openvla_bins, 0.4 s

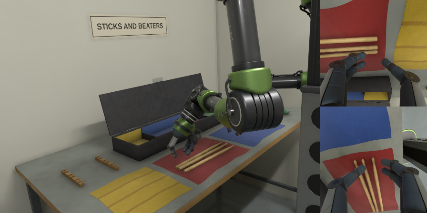R 341 111 1173, 8 97 24, 59 15 -80, 35, tips 0 -27 145, 12 25 146, -12 25 146. L 82 179 999, -6 88 47, -85 19 -49, 36, tips 0 27 145, 12 -26 147, -12 -26 147. Base. Camera 1295, -8 -97 -24

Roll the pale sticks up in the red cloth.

127 137 121 128 123 127 73 128 128 128 128 128 128 128 128 128 127 130 119 112 176 143 73 128 128 128 128 128 128 128 128 128 128 128 128
